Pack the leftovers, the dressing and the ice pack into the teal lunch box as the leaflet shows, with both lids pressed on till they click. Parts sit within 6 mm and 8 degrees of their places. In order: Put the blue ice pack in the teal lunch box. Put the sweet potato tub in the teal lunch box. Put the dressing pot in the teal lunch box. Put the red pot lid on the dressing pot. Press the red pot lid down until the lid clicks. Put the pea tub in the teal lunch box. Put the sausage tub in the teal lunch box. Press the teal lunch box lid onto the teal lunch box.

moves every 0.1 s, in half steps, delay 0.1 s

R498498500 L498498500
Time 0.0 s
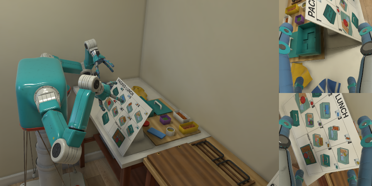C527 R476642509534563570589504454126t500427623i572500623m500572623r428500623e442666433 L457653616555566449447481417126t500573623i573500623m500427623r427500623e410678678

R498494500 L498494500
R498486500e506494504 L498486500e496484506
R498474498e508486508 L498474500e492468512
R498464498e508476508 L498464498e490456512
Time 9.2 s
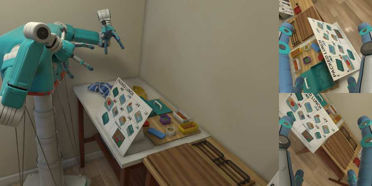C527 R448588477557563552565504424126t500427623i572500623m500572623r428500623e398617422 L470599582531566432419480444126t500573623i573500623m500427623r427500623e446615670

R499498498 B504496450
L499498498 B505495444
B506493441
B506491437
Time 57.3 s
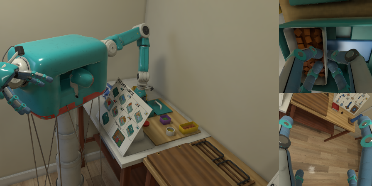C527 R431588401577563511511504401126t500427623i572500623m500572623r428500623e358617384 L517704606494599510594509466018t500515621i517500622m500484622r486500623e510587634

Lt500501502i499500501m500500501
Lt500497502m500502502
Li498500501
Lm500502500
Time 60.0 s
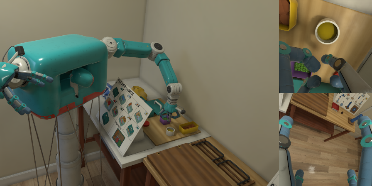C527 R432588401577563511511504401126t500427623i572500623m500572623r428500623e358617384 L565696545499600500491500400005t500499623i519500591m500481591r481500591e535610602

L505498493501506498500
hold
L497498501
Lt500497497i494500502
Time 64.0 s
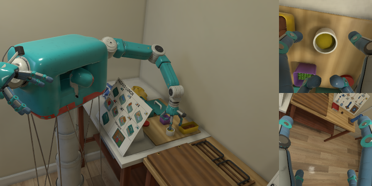C527 R431588401577563511511504401126t500427623i572500623m500572623r428500623e358617384 L565699545500600500486500401062t500556623i556500623m500481591r481500591e535611601

L490548513
L496536505
L499520502
L499508502
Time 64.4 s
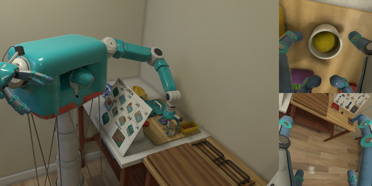C527 R432588401577563511511504401126t500427623i572500623m500572623r428500623e358617384 L563709547500600499486499401062t500556623i556500623m500481591r481500591e534616602

hold
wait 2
Lt500488500i490500500
Lt500485500i485500500
Li486500500
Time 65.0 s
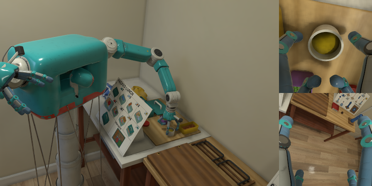C527 R431588401577563511511504401126t500427623i572500623m500572623r428500623e358617384 L563710547500600499487500401060t500554624i554500623m500481591r481500591e534617602

Li491500500
hold
Lt500498499i494500499
Lt500496499i492500499
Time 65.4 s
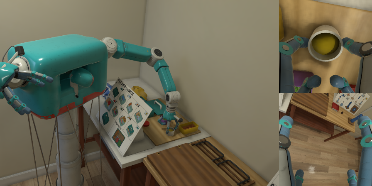C527 R431588401577563511511504401126t500427623i572500623m500572623r428500623e358617384 L563709547500600499487499401048t500543623i542500623m500481591r481500591e534617602

Li490500499
Lt500494499i490500499
Li490500499
Lt500492499
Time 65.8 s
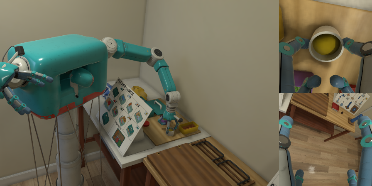C527 R431588401577563511511504401126t500427623i572500623m500572623r428500623e358617384 L563710547500600499487500401048t500542623i539500623m500481591r481500591e534617602

hold
L498494499
L497480503
L492462510500498500500
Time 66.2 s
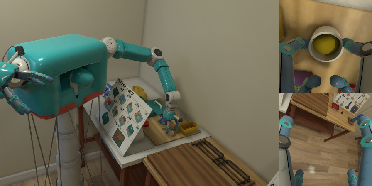C527 R431588401577563511511504401126t500427623i572500623m500572623r428500623e358617384 L563709547500600499486499401048t500542623i540500623m500481591r481500591e534617602

L473438528500490500500
L450420546499482502500e480430559
L435420562501476503500
L428430568502474501500
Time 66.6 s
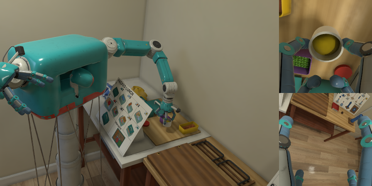C527 R431588401577563511511504401126t500427623i572500623m500572623r428500623e358617384 L554693556500600499498499400048t500542623i540500623m500481591r481500591e530603614

L427456571502474501500
L428480570499474502500
L428494570499474502500
L428496570502474501500
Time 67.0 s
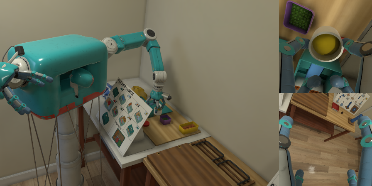C527 R431588401577563511511504401126t500427623i572500623m500572623r428500623e358617384 L540688569499600499515500401048t500542623i540500623m500481591r481500591e522593624

L428496570502474501500
L428498568501472503500
L428498568501472503500
L433500567502476501500
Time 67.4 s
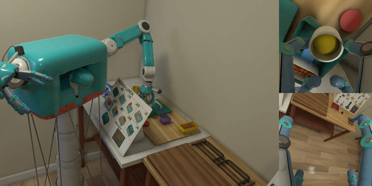C527 R431588401577563511511504401126t500427623i572500623m500572623r428500623e358617384 L525688584498600500535501406048t500542623i540500623m500481591r481500591e512583632

L445508555502480501500
L460516538502486501500
L481512520
L493504506500498500500
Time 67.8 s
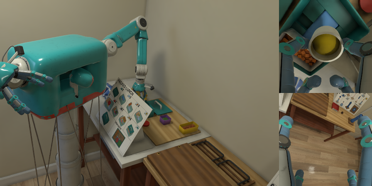C527 R431588401577563511511504401126t500427623i572500623m500572623r428500623e358617384 L514690595498600501547502412048t500542623i540500623m500481591r481500591e506576634

hold
hold
L475500507501496498500
L456504512501490498500
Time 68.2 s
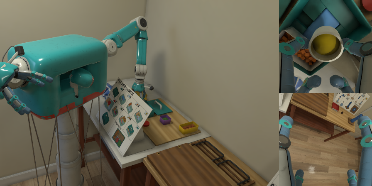C527 R431588401577563511511504401126t500427623i572500623m500572623r428500623e358617384 L513691595498600501547502412048t500542623i540500623m500481591r481500591e506576634

L461510510
L479516504
L493528501
L499538502
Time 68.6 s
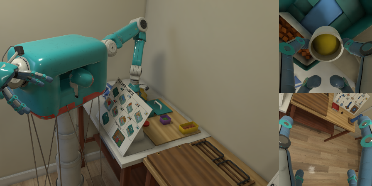C527 R431588401577563511511504401126t500427623i572500623m500572623r428500623e358617384 L506694597498600501551502414048t500542623i540500623m500481591r481500591e506578634

L499542502
L502540501
L500532500
L500522500
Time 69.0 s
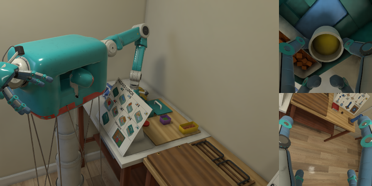C527 R431588401577563511511504401126t500427623i572500623m500572623r428500623e358617384 L506703597498600501551502414048t500542623i540500623m500481591r481500591e509587634

L500510500
L500502500
hold
hold
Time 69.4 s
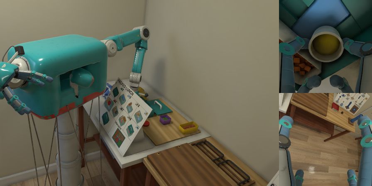C527 R431588401577563511511504401126t500427623i572500623m500572623r428500623e358617384 L506706597498600501551502414048t500542623i540500623m500481591r481500591e510590634

Lt500510500i509500500
Lt500517499i515500500
Lt500523497i516500500
Lt500509499i510500499
Lt500496501i500500499
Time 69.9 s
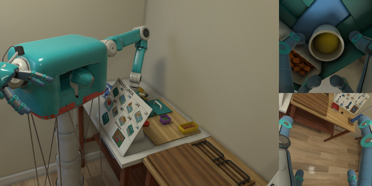C527 R431588401577563511511504401126t500427623i572500623m500572623r428500623e358617384 L506706597498600501551502414067t500562621i554500624m500481591r481500591e510590634

Lt500489502i496500500
Lt500491501
Li497500500
hold
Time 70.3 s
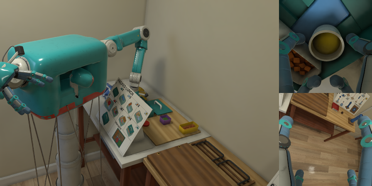C527 R431588401577563511511504401126t500427623i572500623m500572623r428500623e358617384 L506706597498600501551502414057t500551623i551500623m500481591r481500591e510590634

Lt500499500
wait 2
L499480502
L499458502
L500438500
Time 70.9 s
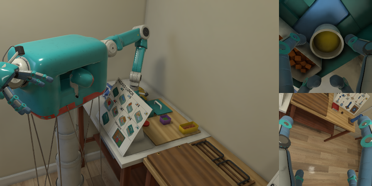C527 R432588401577563511511504401126t500427623i572500623m500572623r428500623e358617384 L506703597498600501551502414056t500550623i550500623m500481591r481500591e510589634

L500430496500496500500
L507446488501480498500
L515472480501462498500
L520490472501448498500
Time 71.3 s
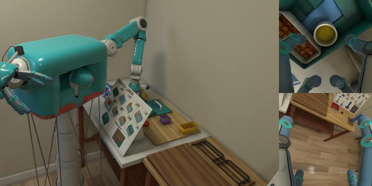C527 R431588401577563511511504401126t500427623i572500623m500572623r428500623e358617384 L508691595499600501559502420056t500550623i550500623m500481591r481500591e505577634

L523498466501440498500
L524498464501438498500
L524498464501438498500
L524498464501436498500
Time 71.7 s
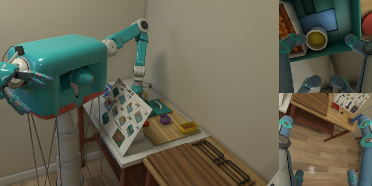C527 R431588401577563511511504401126t500427623i572500623m500572623r428500623e358617384 L513691588499600501588501453056t500550623i550500623m500481591r481500591e508580633

L525498465501436498500
L525498465501438498500
L524500464501438498500e526522485
L524498464502436496500e525526482
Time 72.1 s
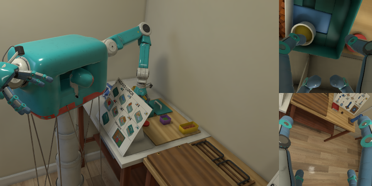C527 R431588401577563511511504401126t500427623i572500623m500572623r428500623e358617384 L518691580499600501600501499056t500550623i550500623m500481591r481500591e512586632

L524498462502436496500e523526486
L523500466501436498500
L524498464501438498500
L524498464501438498500
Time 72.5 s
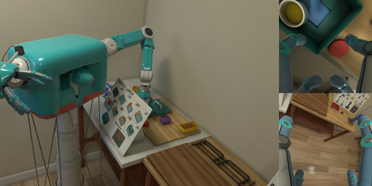C527 R431588401577563511511504401126t500427623i572500623m500572623r428500623e358617384 L524691571500600501586500550056t500550623i550500623m500481591r481500591e518592628

L524498464501436498500
L525504465501436498500
L523512466499440497500
L518524473499450497500
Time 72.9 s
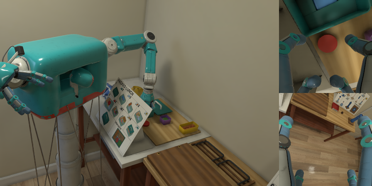C527 R431588401577563511511504401126t500427623i572500623m500572623r428500623e358617384 L529692564500600501559499581056t500550623i550500623m500481591r481500591e522597625

L512530481501464498500e517532479
L506520490500480500500
hold
hold
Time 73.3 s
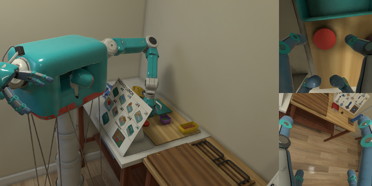C527 R432588401577563511511504401126t500427623i572500623m500572623r428500623e358617384 L531697561500600501539500592056t500550623i550500623m500481591r481500591e525603621

L499498502
Lt500508500i508500500
hold
hold
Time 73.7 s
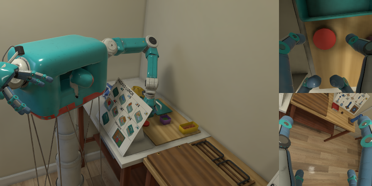C527 R431588401577563511511504401126t500427623i572500623m500572623r428500623e358617384 L531697561500600500539500592059t500554623i553500623m500481591r481500591e525603621

hold
hold
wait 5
L502528484
L507558468499502497500
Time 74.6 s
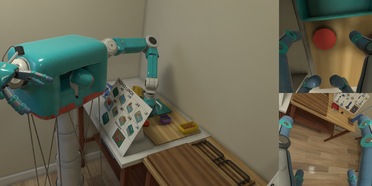C527 R431588401577563511511504401126t500427623i572500623m500572623r428500623e358617384 L531697560500600500539500592063t500558623i557500623m500481591r481500591e525603621

L505572472
L504566486
L500546496
L497524501
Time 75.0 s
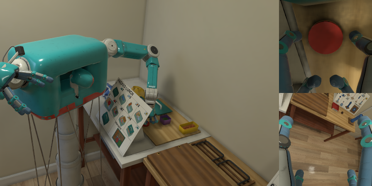C527 R432588401577563511511504401126t500427623i572500623m500572623r428500623e358617384 L532712555500600500540500592063t500558623i557500623m500481591r481500591e527616615

L499508502
hold
L500498500i501500500
hold
Lt500489500
Li486500501
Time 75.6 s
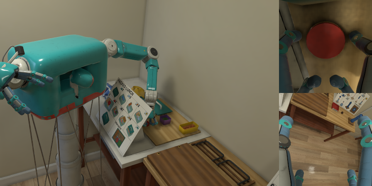C527 R431588401577563511511504401126t500427623i572500623m500572623r428500623e358617384 L532714555500600500540500592063t500558623i558500623m500481591r481500591e527618614

Li484500501
hold
hold
Lt500499500
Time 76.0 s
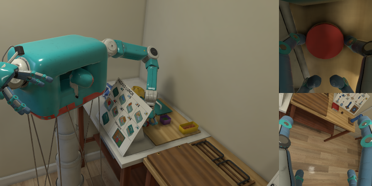C527 R431588401577563511511504401126t500427623i572500623m500572623r428500623e358617384 L532714555500600500540500592053t500547623i549500624m500481591r481500591e527618614

Lt500498500i494500500
Lt500497500
Lt500496500
Lt500496500
hold
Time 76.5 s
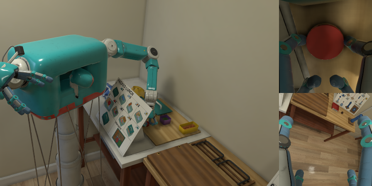C527 R431588401577563511511504401126t500427623i572500623m500572623r428500623e358617384 L532714555500600500540500592052t500546623i548500624m500481591r481500591e527618614

hold
L502482501t500498500
L501460503t500499500
L498436504500506500500
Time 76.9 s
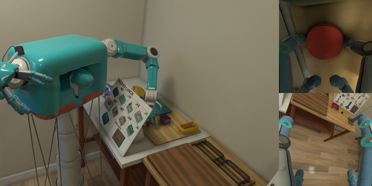C527 R431588401577563511511504401126t500427623i572500623m500572623r428500623e358617384 L532713555500600500540500592051t500546623i548500624m500481591r481500591e527617615

L497418507500514500500t500499500e499436519
L492412518500532500500t500499500
L488420530500550500500
L485444535499558502500
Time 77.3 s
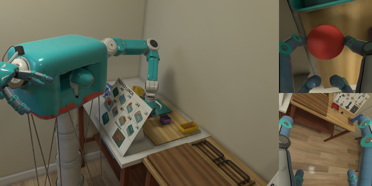C527 R431588401577563511511504401126t500427623i572500623m500572623r428500623e358617384 L531697557501600500551500586053t500547623i547500624m500481591r481500591e526605619

L485468537499562502500t500498499
L485486537499562502500
L485496537499562502500
L485498535499562502500
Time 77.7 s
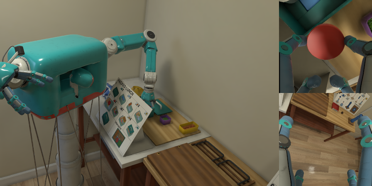C527 R431588401577563511511504401126t500427623i572500623m500572623r428500623e358617384 L528689565501600500584500555053t500547623i546500624m500481591r481500591e521594625

L485498537499564502500
L485498537500564500500
L485498537500562500500
L485498537499562502500
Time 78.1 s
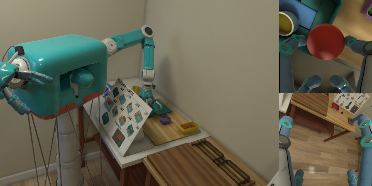C527 R431588401577563511511504401126t500427623i572500623m500572623r428500623e358617384 L525689573500600499599500511053t500547623i546500624m500481591r481500591e517589629

L485498537499562502500
L487498536500562500500
L487498536500562500500
L485498537499562502500
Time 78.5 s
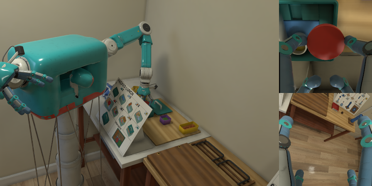C527 R431588401577563511511504401126t500427623i572500623m500572623r428500623e358617384 L522689581500600499594500465053t500547623i546500624m500481591r481500591e512584631

L485498537499564502500
L485504537500564500500
L485512535500560500500
L488524530499548502500
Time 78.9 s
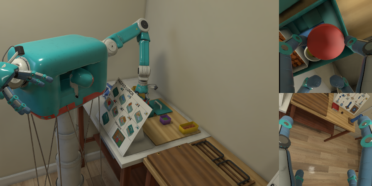C527 R431588401577563511511504401126t500427623i572500623m500572623r428500623e358617384 L519690589500600500568500426053t500547623i546500624m500481591r481500591e508580633

L493530521499534502500
L495522511500520500500
hold
L500498500
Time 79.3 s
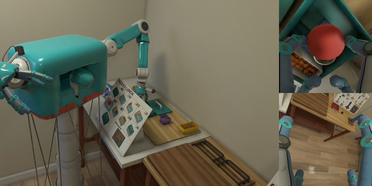C527 R431588401577563511511504401126t500427623i572500623m500572623r428500623e358617384 L518696594499600499545500411053t500547622i546500624m500481591r481500591e509582633

hold
hold
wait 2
L502498501
hold
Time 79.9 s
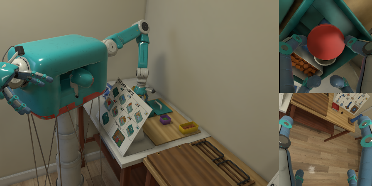C527 R431588401577563511511504401126t500427623i572500623m500572623r428500623e358617384 L518696593500600500545500411053t500547622i546500624m500481591r481500591e509582633

hold
hold
L481502505504500510500
L462506512510500522500
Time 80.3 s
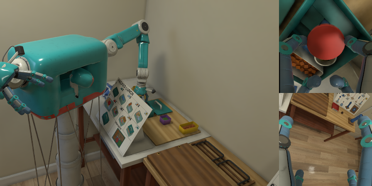C527 R431588401577563511511504401126t500427623i572500623m500572623r428500623e358617384 L518696594500600500545500411053t500547622i546500624m500481591r481500591e509582633

L457508515511500526500
L460508514512500524500
L473510508507500514500
L490512502502500505500
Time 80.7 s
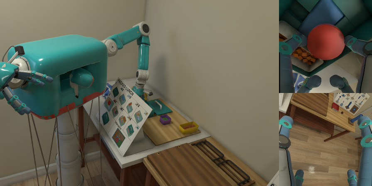C527 R431588401577563511511504401126t500427623i572500623m500572623r428500623e358617384 L509698596483598507544514411053t500547622i546500624m500481591r481500591e510585633

L495508502
L492504503
L492500503499500497500
L493500501498500495500
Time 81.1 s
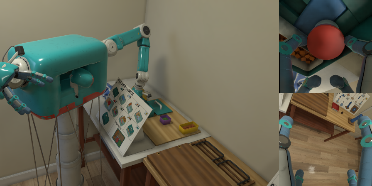C527 R431588401577563511511504401126t500427623i572500623m500572623r428500623e358617384 L507700597481598508543516411053t500547622i546500624m500481591r481500591e511587633

L495504502496500488500
L497508503495500481500
L497508503493500475500
L497508501493500475500
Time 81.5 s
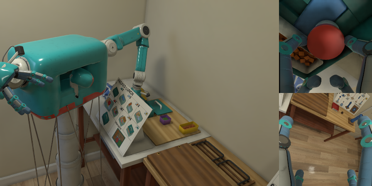C527 R431588401577563511511504401126t500427623i572500623m500572623r428500623e358617384 L507701597489599506545510411053t500547622i546500624m500481591r481500591e510587634

L497506501495500485500
L497502501498500495500
L497500501
hold
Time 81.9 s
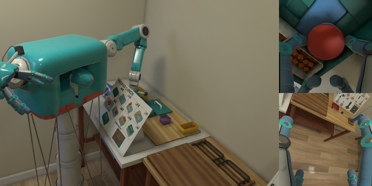C527 R431588401577563511511504401126t500427623i572500623m500572623r428500623e358617384 L506703598500600502545502411053t500547622i546500624m500481591r481500591e509587634

hold
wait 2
Lt500509500i509500500
Lt500513499i512500499
Lt500516499i514500499
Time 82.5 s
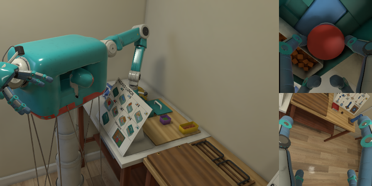C527 R431588401577563511511504401126t500427623i572500623m500572623r428500623e358617384 L506703598500600502545502411055t500549623i547500624m500481591r481500591e509588634

Lt500503500i504500499
Lt500495501i498500500
Lt500492501i495500500
hold
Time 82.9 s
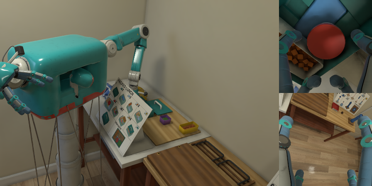C527 R431588401577563511511504401126t500427623i572500623m500572623r428500623e358617384 L506703598500600502545502411064t500559622i557500623m500481591r481500591e509588634

Lt500497500
hold
hold
L500484500
L500466500
